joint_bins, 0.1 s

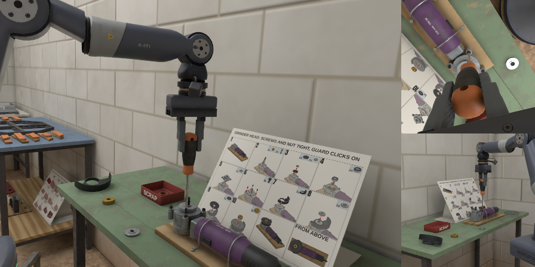R joints -7 31 60 0 89 -87, 556 56 256, 1 -1 -100, -100 -7 -1, 31. Torso joints 453. Camera 348 -617 411, 32 93 -17, 95 -32 6

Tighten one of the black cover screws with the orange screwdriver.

128 128 128 129 128 82 0 128
